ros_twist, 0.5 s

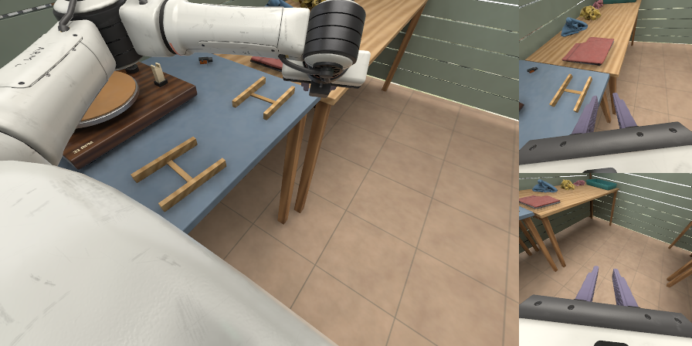R 513 -513 172, 75 31 -58, 38 -92 0, 34. L 606 218 143, 70 28 -65, 38 -93 0, 36. Base. Head 35 50. Camera 133 44 423, 53 37 -77, 57 -82 0

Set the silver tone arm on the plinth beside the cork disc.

right_twist: {linear: {x: 0.004, y: 0.003, z: 0.000}, angular: {x: 0.00, y: 0.00, z: 0.00}}
right_gripper: {position: 0.034}
left_twist: {linear: {x: -0.001, y: 0.003, z: -0.001}, angular: {x: 0.00, y: 0.00, z: 0.00}}
left_gripper: {position: 0.036}
cmd_vel: {linear: {x: -0.055, y: 0.001}, angular: {z: -0.032}}
head: {pan: 0.00, tilt: 0.00}
